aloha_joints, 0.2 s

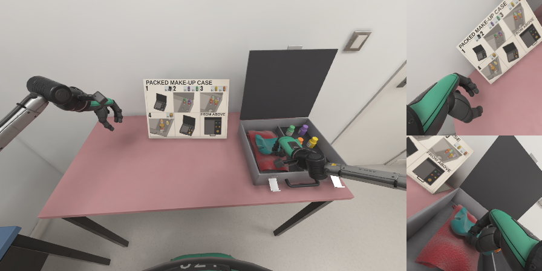R joints 60 74 -99 103 -19 -32 108, 506 -349 75, 38 -2 -92, 92 0 38, 0, tips 18 36 125, 22 51 126, 8 49 127, -12 47 122, -28 49 110. L joints 37 55 -28 101 54 -70 16, 544 303 232, 0 -1 -100, -98 18 -1, 30, tips 15 -24 124, 24 -69 125, 7 -69 125, -10 -40 66, -21 -39 59. Torso joints 354. Base. Head -3 44. Camera 96 -4 613, 69 -4 -72, -5 -100 0
[0.648, 0.959, -0.488, 1.757, 0.945, -1.225, 0.280, 0.31, 0.015, -0.024, 0.124, 0.024, -0.069, 0.125, 0.007, -0.069, 0.125, -0.010, -0.040, 0.066, -0.021, -0.039, 0.059, 1.040, 1.288, -1.723, 1.797, -0.337, -0.553, 1.890, 0.00, 0.018, 0.036, 0.125, 0.022, 0.051, 0.126, 0.008, 0.049, 0.127, -0.012, 0.047, 0.122, -0.028, 0.049, 0.110, 0.354, 0.000, 0.000, 0.000, -0.052, 0.769]

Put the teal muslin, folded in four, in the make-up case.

[0.648, 0.959, -0.488, 1.757, 0.944, -1.225, 0.280, 0.31, 0.015, -0.025, 0.124, 0.023, -0.069, 0.126, 0.007, -0.070, 0.125, -0.010, -0.040, 0.066, -0.021, -0.040, 0.058, 0.957, 1.336, -1.704, 1.860, -0.499, -0.607, 2.011, 0.00, 0.019, 0.070, 0.109, 0.019, 0.031, 0.117, 0.005, 0.038, 0.121, -0.012, 0.048, 0.122, -0.028, 0.049, 0.110, 0.354, 0.000, 0.000, 0.000, -0.053, 0.768]
